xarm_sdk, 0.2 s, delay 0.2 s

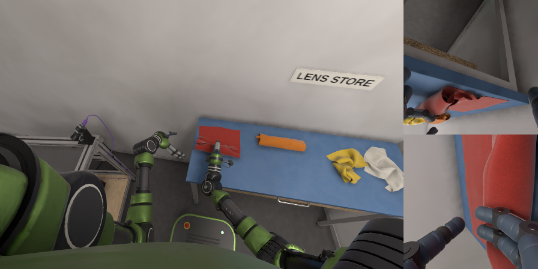R 523 1 905, 91 1 -42, -42 0 -91, 11, tips 0 -15 145, 12 13 146, -12 13 146. L 507 214 878, 30 -57 -77, 88 47 0, 126, tips 0 75 145, 12 -74 147, -12 -74 147. Base. Camera 98 12 1710, 51 9 -86, 17 -99 0
right.set_servo_cartesian([523.2, 0.8, 905.1, -115.1, 0.1, -89.7])
right.set_gripper_position(77)
right.move_thumb(0.0, -15.3, 145.1)
right.move_index(11.5, 13.2, 146.1)
right.move_middle(-11.5, 13.4, 146.0)
left.set_servo_cartesian([507.3, 213.6, 877.9, -179.8, 39.8, 118.0])
left.set_gripper_position(850)
left.move_thumb(0.0, 74.9, 145.3)
left.move_index(11.5, -73.9, 146.6)
left.move_middle(-11.5, -73.7, 146.9)
base.move(0.0, 0.0, 0.0)

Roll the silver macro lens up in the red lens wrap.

right.set_servo_cartesian([547.7, 0.5, 909.4, -115.1, 0.1, -89.7])
right.set_gripper_position(86)
right.move_thumb(0.0, -15.9, 144.9)
right.move_index(11.5, 15.0, 147.0)
right.move_middle(-11.5, 14.6, 146.4)
left.set_servo_cartesian([507.8, 213.3, 877.6, -179.8, 39.8, 118.0])
left.move_thumb(0.0, 74.8, 145.3)
left.move_index(11.5, -73.8, 146.6)
left.move_middle(-11.5, -73.6, 146.9)
